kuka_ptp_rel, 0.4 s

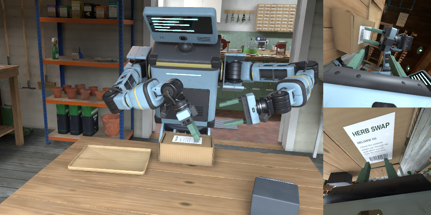R joints 98 8 -64 87 76 -81 -20, 514 97 99, 1 51 -86, -100 -1 -2, 40. L joints 137 66 -121 104 -6 52 -6, 486 198 186, 1 -95 -30, 1 -30 95, 70. Torso joints 380. Camera 1634 141 513, -95 -16 -26, -17 98 3

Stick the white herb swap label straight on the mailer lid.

R: PTP_REL {A1 -1.21, A2 -0.22, A3 -0.33, A4 -0.67, A5 -0.97, A6 0.74, A7 -0.80}
L: PTP_REL {A1 2.78, A2 2.15, A3 0.40, A4 0.80, A5 -1.42, A6 1.97, A7 3.41}
